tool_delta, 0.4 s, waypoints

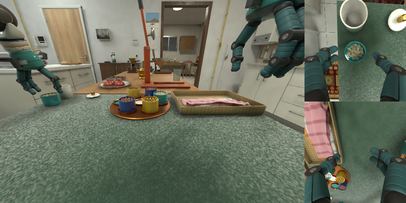R 217 13 234, 0 100 0, 1 0 -100, 71, tips 0 -45 145, 12 44 146, -12 44 147. L -436 114 411, 0 97 23, 100 0 -1, 83, tips 0 51 146, 12 -49 147, -12 -50 147. Base. Head 0 22. Camera 181, 0 38 93, 100 0 0

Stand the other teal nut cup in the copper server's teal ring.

R500500500500500500501t500500500i500500500m500500500 L493500532500500500501t500500500i500500500m500500500 B500500500 E501499
